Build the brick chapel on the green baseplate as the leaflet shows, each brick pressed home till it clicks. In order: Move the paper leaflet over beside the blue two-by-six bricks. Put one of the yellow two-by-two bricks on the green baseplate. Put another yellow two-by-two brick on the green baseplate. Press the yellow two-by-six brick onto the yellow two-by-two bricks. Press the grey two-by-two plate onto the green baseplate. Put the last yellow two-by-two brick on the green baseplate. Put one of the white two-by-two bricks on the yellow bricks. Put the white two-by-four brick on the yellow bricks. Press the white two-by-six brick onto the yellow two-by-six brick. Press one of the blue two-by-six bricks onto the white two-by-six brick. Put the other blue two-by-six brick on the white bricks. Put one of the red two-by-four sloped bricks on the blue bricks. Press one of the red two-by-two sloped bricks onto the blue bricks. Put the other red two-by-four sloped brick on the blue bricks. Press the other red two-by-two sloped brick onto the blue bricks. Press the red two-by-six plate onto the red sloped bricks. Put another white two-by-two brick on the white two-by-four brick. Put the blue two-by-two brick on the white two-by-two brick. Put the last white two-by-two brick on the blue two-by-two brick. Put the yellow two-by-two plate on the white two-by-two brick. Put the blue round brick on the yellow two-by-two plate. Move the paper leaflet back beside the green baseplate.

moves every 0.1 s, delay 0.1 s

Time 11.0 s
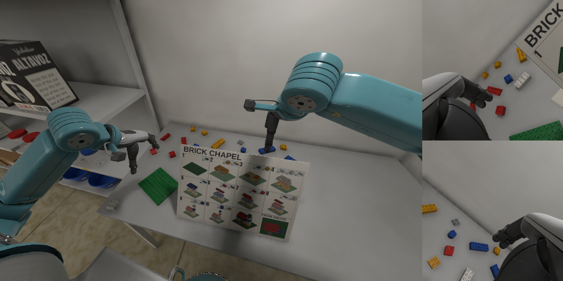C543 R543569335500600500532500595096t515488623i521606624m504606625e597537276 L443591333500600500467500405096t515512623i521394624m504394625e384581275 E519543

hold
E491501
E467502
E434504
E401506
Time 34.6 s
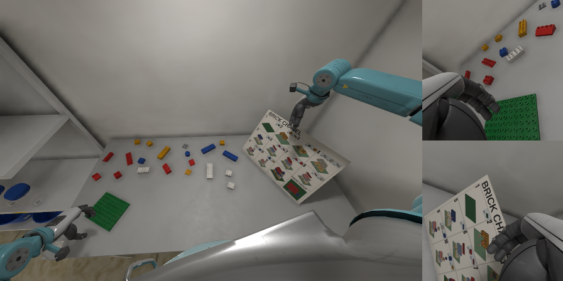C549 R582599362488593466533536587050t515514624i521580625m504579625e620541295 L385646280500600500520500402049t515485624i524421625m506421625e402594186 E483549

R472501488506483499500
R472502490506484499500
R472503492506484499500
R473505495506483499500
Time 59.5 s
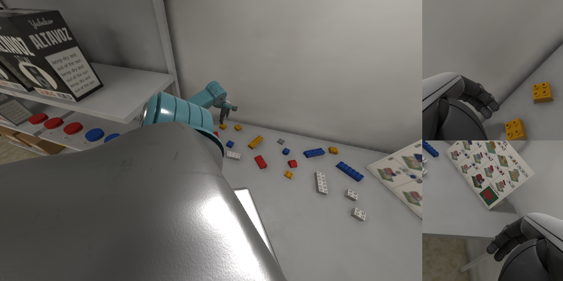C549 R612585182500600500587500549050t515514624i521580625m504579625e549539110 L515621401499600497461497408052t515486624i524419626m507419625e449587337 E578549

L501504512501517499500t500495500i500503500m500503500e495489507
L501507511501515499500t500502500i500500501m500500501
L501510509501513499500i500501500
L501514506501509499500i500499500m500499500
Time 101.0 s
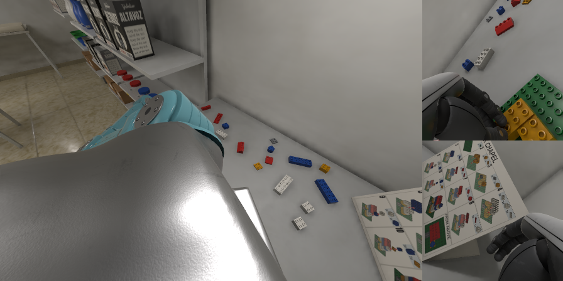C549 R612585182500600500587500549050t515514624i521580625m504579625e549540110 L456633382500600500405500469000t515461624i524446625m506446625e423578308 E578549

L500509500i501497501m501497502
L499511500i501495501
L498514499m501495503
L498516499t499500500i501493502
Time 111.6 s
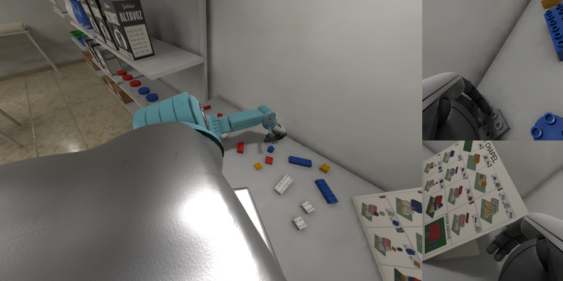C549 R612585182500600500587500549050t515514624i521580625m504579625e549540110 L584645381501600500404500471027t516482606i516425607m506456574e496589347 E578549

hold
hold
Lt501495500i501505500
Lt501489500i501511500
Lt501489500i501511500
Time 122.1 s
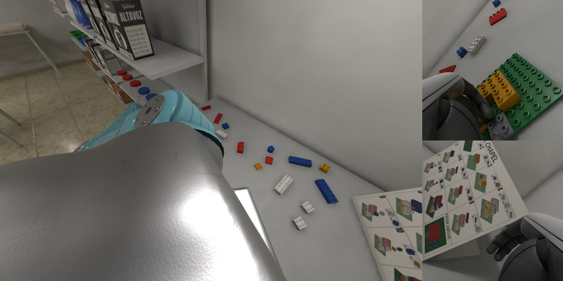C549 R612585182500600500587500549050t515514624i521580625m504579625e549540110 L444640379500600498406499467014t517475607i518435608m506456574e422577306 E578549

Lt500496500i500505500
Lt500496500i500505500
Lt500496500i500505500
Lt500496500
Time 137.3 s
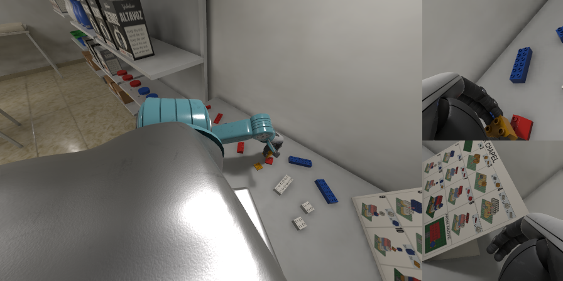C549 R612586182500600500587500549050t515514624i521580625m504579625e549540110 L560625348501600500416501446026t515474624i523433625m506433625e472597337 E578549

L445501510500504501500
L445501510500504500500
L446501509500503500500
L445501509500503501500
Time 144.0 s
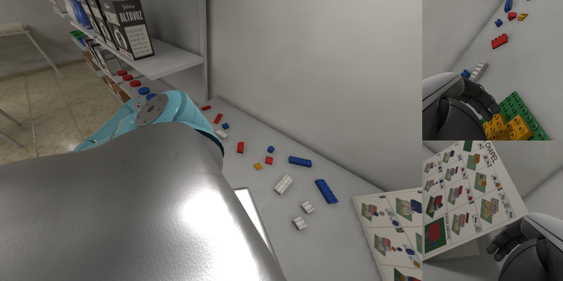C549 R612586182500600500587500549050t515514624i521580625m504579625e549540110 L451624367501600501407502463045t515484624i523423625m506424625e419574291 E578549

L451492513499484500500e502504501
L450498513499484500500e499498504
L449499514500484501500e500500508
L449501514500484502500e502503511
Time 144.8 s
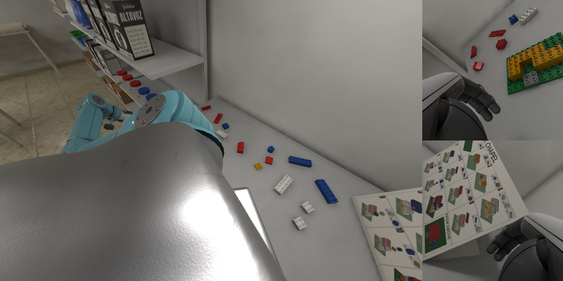C549 R612585182500600500587500549050t515514624i521580625m504579625e549540110 L411623377501600499432500427044t515483624i523423625m506424625e420575297 E578549

L490514503
L497509501
L499503501
hold
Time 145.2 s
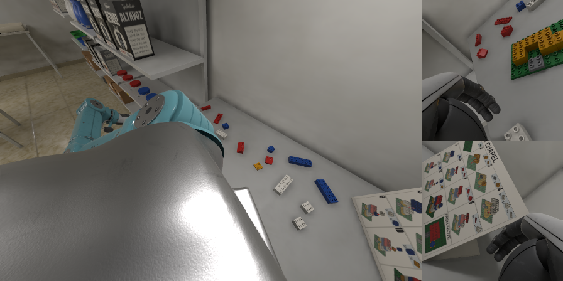C549 R612585182500600500587500549050t515514624i521580625m504579625e549540110 L406627379500600499436500423044t515483624i523423625m506424625e420575300 E578549

hold
L500505500501500501500t500503500i501498500m500497500
L500511499
L500518499
L500522500i500499500
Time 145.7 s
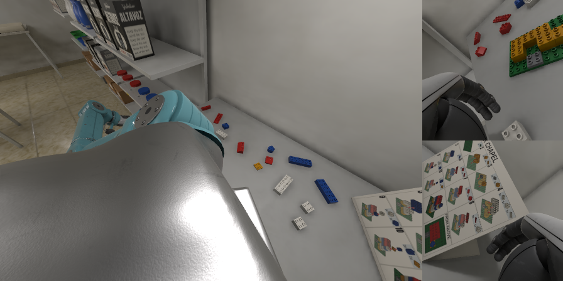C549 R612586182500600500587500549050t515514624i521580625m504579625e549540110 L406631379499600500436500423049t515485624i524422625m507421625e421577300 E578549

L500521500
L500517500
L501511500
L500505500
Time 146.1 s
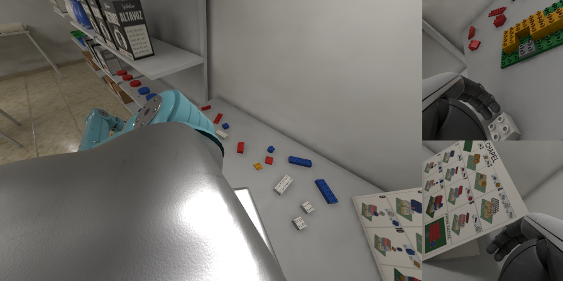C549 R612585182500600500587500549050t515514624i521580625m504579625e549540110 L406638379500600500436500423049t515486624i524421625m507421625e423579302 E578549

L500502500
hold
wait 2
Lt500494500i500505500m500505500
Lt500488500i500511500m500511500
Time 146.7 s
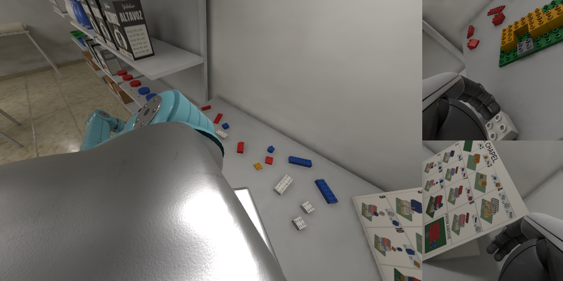C549 R612586182500600500587500549050t515514624i521580625m504579625e549540110 L406639379499600500436500423049t515486624i524421625m507421625e423580302 E578549

Lt500488500i500512500m500511500
Lt500489500i500510500m500511500
Lt500493498i499503499m500503499
Lt502480494i498508498m499507497
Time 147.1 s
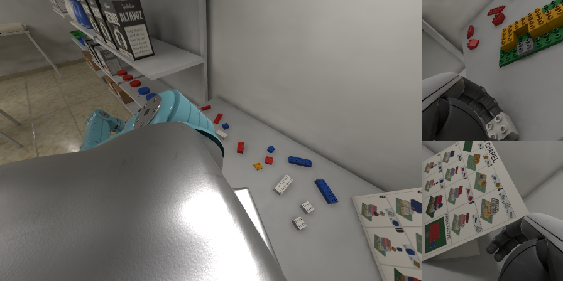C549 R612586182500600500587500549050t515514624i521580625m504579625e549540110 L406639379499600500436500423028t515475625i524432626m507432625e423580302 E578549

Lt503468487i498514495m499513494
Lt504468487i498516495m499515494
L500497500t503467487i498519494m499517493
L500491500t503468487
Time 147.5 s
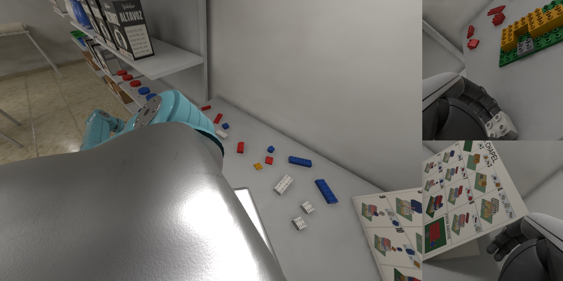C549 R612585182500600500587500549050t515514624i521580625m504579625e549540110 L406639379499600500436500423025t515472624i524432625m506432625e423580302 E578549

L501482501
L503473501500501500500
L513470503500504500500t503469488i498518495m500516494
L526473506500510500500
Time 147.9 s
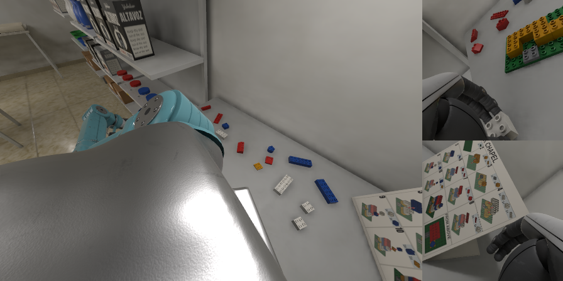C549 R612585182500600500587500549050t515514624i521580625m504579625e549540110 L408630379499600500435500424025t515472624i524432625m505432625e421577300 E578549

L537480509500514500500t503470489i498517495m500515494
L542489510500516500500t503472489i498516495
L543496510500516499500t503473490i498515495m500514495
L543499511500516499500t502474491m500513495
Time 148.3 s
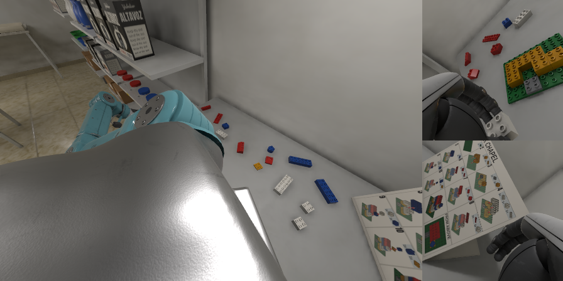C549 R612586182500600500587500549050t515514624i521580625m504579625e549540110 L421623382499600500423499436025t515473624i524432626m506432625e421576302 E578549

L543501511500516500500t502475491i499514495
L544503510500517500500i499514496
L539507509500515499500
L531512508500512499500t503473491
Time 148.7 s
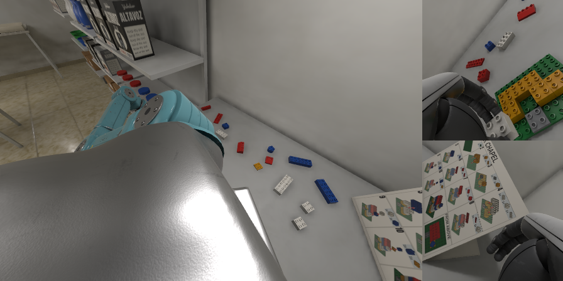C549 R612586182500600500587500549050t515514624i521580625m504579625e549540110 L442624387499600501409499459026t515473624i524433625m507432625e424578311 E578549

L521514505500508500500
L511512503500504500500
L504508501
L500504500
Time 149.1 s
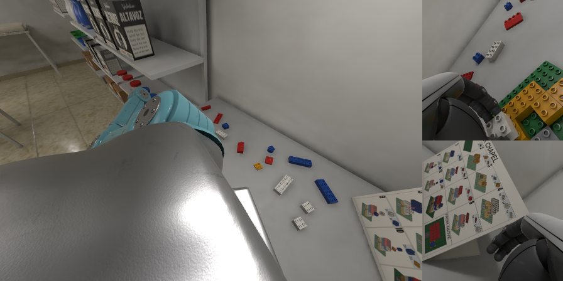C549 R612586182500600500587500549050t515514624i521580625m504579625e549540110 L449629389499600501405499468026t515473624i524433625m507432625e427580314 E578549

hold
hold
hold
L500501499500499499500
L500502499500498498500
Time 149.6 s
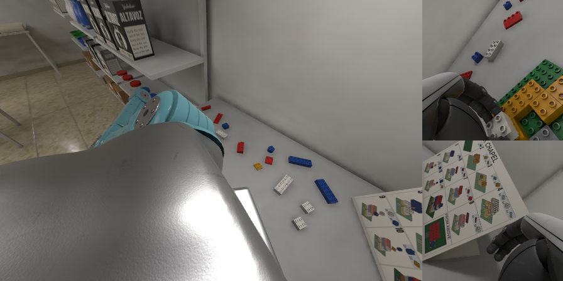C549 R612586182500600500587500549050t515514624i521580625m504579625e549540110 L449630389499600501405500468026t515473624i524433625m507432625e427580314 E578549

L500503499500498498500
L500503500
L500503500
L500502500
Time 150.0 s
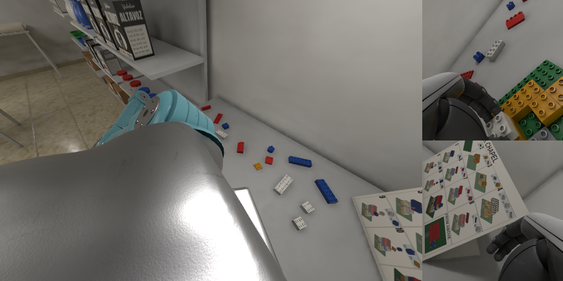C549 R612586182500600500587500549050t515514624i521580625m504579625e549540110 L449631389502600501406502466026t515473624i524433625m507432625e427581314 E578549

L500502499
hold
L501500500
L501500501
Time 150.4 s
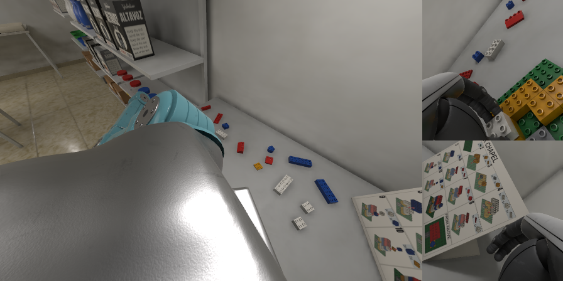C549 R612586182500600500587500549050t515514624i521580625m504579625e549540110 L449632389502600501406502466026t515473624i524433625m507432625e427581313 E578549

hold
L499500501
L499500501
L499500500
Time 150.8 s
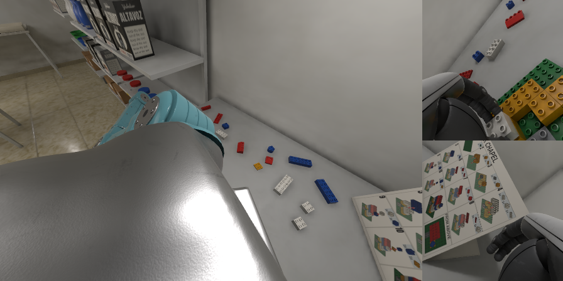C549 R612586182500600500587500549050t515514624i521580625m504579625e549540110 L449632389502600501406502466026t515473624i524433625m507432625e428581314 E578549

L499501499
hold
hold
L501500500
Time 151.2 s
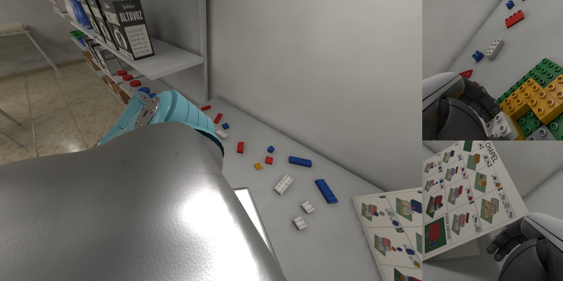C549 R612586182500600500587500549050t515514624i521580625m504579625e549540110 L449632389502600501406502466026t515473624i524433625m507432625e428581314 E578549

Lt504474491
hold
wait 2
L500502500t504468487i497517494m499516493
L500504500t504467487i497518494m499517493
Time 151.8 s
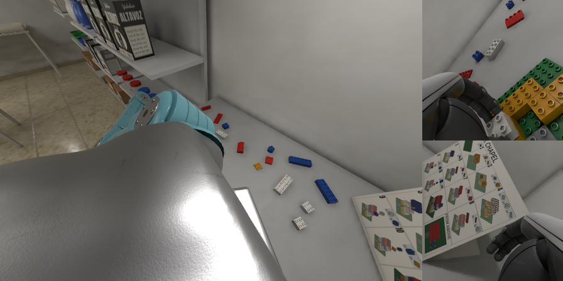C549 R612585182500600500587500549050t515514624i521580625m504579625e549540110 L449632389502600501406502466026t516473624i524433625m507432625e428581314 E578549

L500505500t505465486i497520494m498519493
L499506500m498518493
L499508500
L499509500
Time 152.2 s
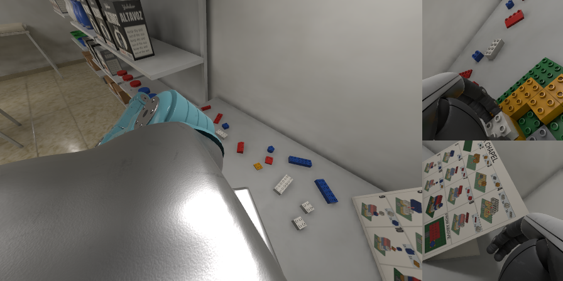C549 R612586182500600500587500549050t515514624i521580625m504579625e549540110 L449633389502600501406502467025t515473624i524433625m506433625e428582314 E578549

L499508500
hold
L499505500
L499503500
L499502500
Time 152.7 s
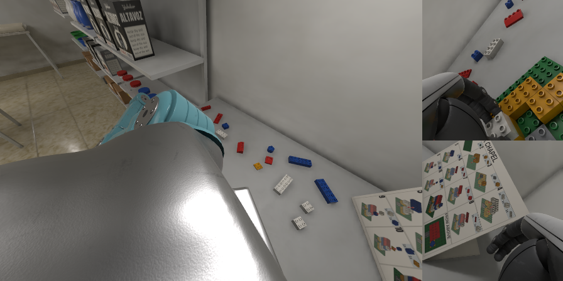C549 R612586182500600500587500549050t515514624i521580625m504579625e549540110 L449633389502600501406502467025t515473624i524433625m506433625e428582314 E578549

L499501500
L499500500
hold
hold
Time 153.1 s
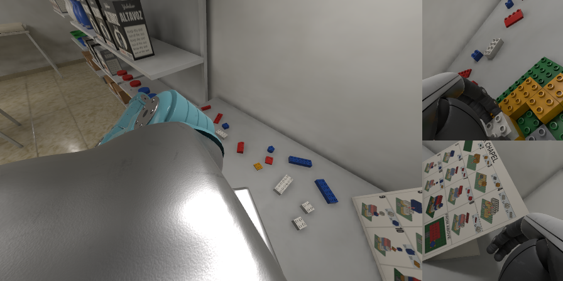C549 R612585182500600500587500549050t515514624i521580625m504579625e549540110 L449633389501600500406502467025t515473624i524433626m506433625e428582314 E578549

Lt503472490i498515495m500513495
Lt501490498i499505499m500505499
Lt500501500i500499500m500499500
L500500500t500501500i500499500
Lt500501500i500498500m500498500
Lt500502500i500498500m500498500
Lt500506500i500495500m500494500
Lt500509500i500492500m500491500
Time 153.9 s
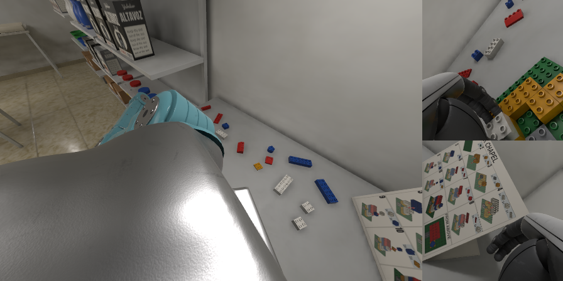C549 R612585182500600500587500549050t515514624i521580625m504579625e549540110 L449633389502600501406502466034t515478624i524429626m506429625e428582314 E578549

Lt500506500i500494500m500494500
Lm500498500
hold
Lt500499500
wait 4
L500499500
L500495500
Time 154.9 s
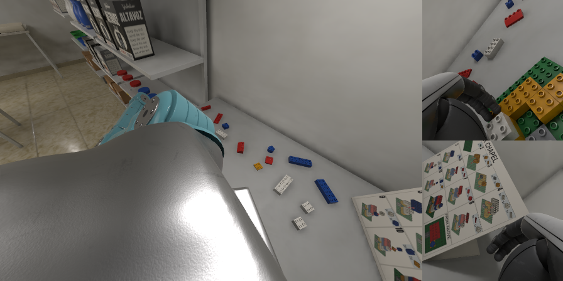C549 R612585182500600500587500549050t515514624i521580625m504579625e549540110 L449633389502600501406502466044t515483624i524423626m506423625e428582314 E578549

L501489500
L505481500500499500500
L513475501500497500500
L527477501500494501500
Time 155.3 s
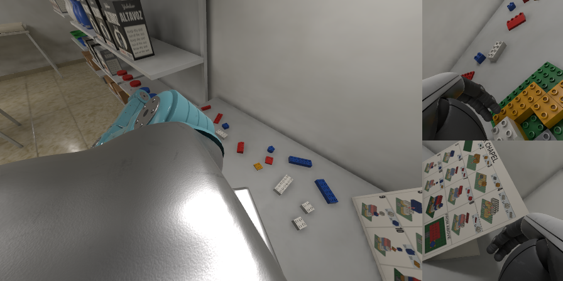C549 R612585182500600500587500549050t515514624i521580625m504579625e549540110 L450628389502600501406502466044t515483624i524423626m506423625e427580313 E578549

L540483501500492501500
L548491501499491500500
L550496501500490499500
L550498502500490500500e513514506
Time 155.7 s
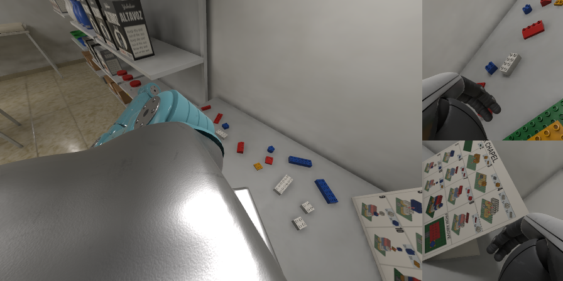C549 R612586182500600500587500549050t515514624i521580625m504579625e549540110 L465621389500600500410500456044t515483624i524423626m506423625e427581313 E578549

L550499502500490500500
L551499502500490500500
L550500501500490500500
L550502501500490500500
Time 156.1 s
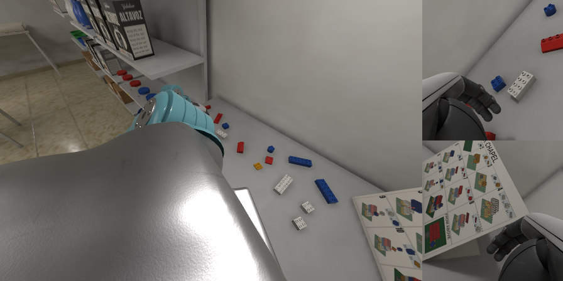C549 R612585182500600500587500549050t515514624i521580625m504579625e549540110 L487620390500600500418500443044t515483624i524423626m506423625e433586317 E578549

L549504501500490500500
L543507501500491500500
L535511501501493499500
L522513500501496499500
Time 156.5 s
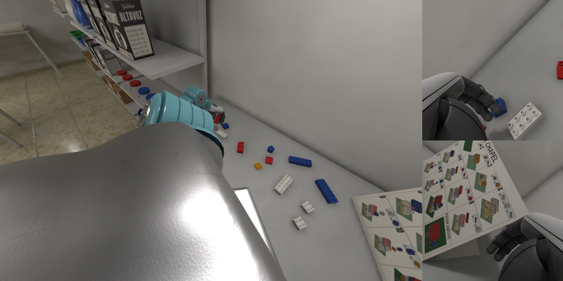C549 R612585182500600500587500549050t515514624i521580625m504579625e549540110 L507622391499600499427499432044t515483624i524423626m506423625e442591324 E578549

L511513500500498500500
L503508500
hold
hold
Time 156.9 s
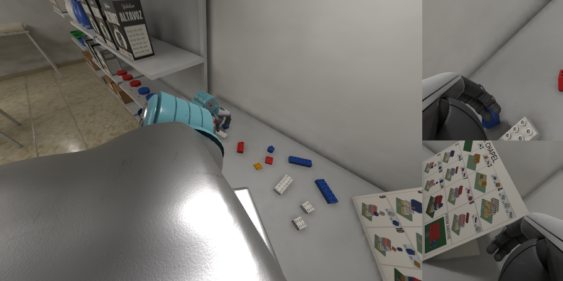C549 R612585182500600500587500549050t515514624i521580625m504579625e549540110 L513627391500600500429500429044t515483624i524423626m506423625e447594325 E578549

L500500500
hold
L500503500t500503500i500498500m501497500
L500508500
L500514501500500499500
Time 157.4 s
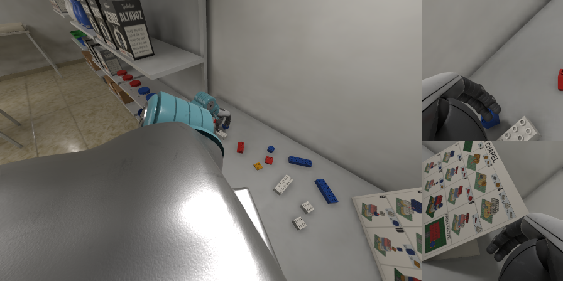C549 R612585182500600500587500549050t515514624i521580625m504579625e549540110 L513628391500600500429500429046t515484624i524422626m506422625e446594325 E578549

L500520501
L500522500
L500519500
L500514500
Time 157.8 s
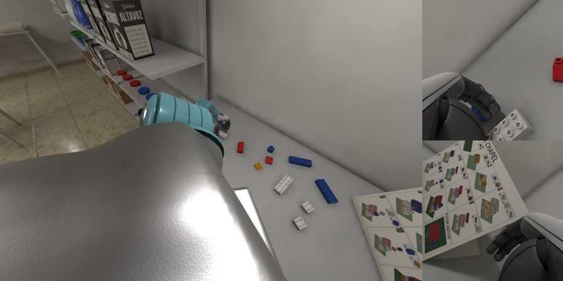C549 R612585182500600500587500549050t515514624i521580625m504579625e549540110 L513637391501600500429500429049t515485624i524422626m507421625e448596322 E578549

L500508500
L500503500
L500501500
hold
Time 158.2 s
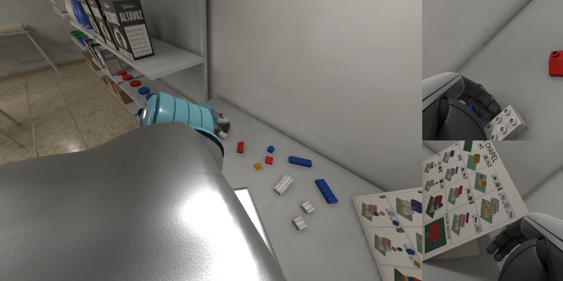C549 R612585182500600500587500549050t515514624i521580625m504579625e549540110 L513639391501600500429500429049t515485624i524422626m507421625e448597321 E578549

hold
Lt500494500i500507500m500506500
Lt500488500i500512500m500511500
Lt500487500i500513500m500512500
Lt500490500i500507500
Lt500501500m500506500
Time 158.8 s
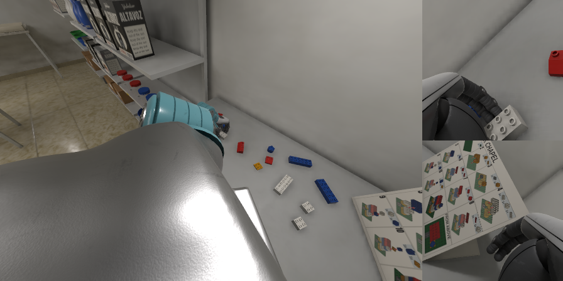C549 R612585182500600500587500549050t515514624i521580625m504579625e549540110 L513639391501600500429500429030t515476625i524432626m507430626e448597321 E578549

Lt501493498i499506498m499503498
Lt502480494i498512496m499509496
Lt504467488i498516494m499513494
L500497500t504465486i498517494m499514494
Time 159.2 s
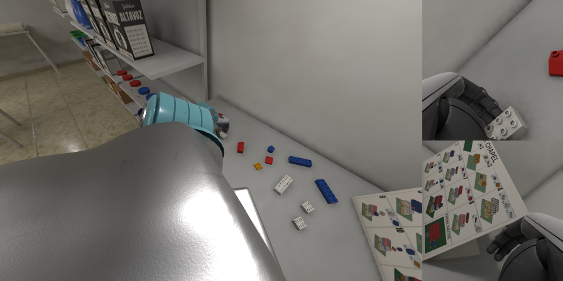C549 R612585182500600500587500549050t515514624i521580625m504579625e549540110 L513639391501600500429500429027t515476624i524434626m506433625e448597321 E578549

L500490500t504465486i498518494m499515494
L498479500
L496469499500501500500t504467487i497518494
L487465495500503500500t504470489i497517495m500513495e487490501
